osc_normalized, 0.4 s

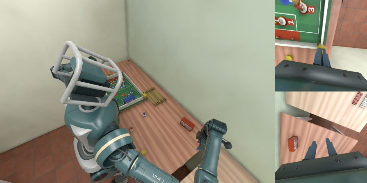R 460 -391 208, 1 1 -100, -84 -54 -1, 32. L 210 619 91, 1 1 -100, -99 13 -1, 3. Base. Camera 8 -433 925, 38 58 -72, 84 -54 1

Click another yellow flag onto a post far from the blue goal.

[0.000, 0.000, 0.000, 0.000, 0.000, 0.000, 0.42, 0.006, -0.002, 0.044, 0.000, 0.000, 0.000, 1.00, 0.000, 0.000, 0.000]
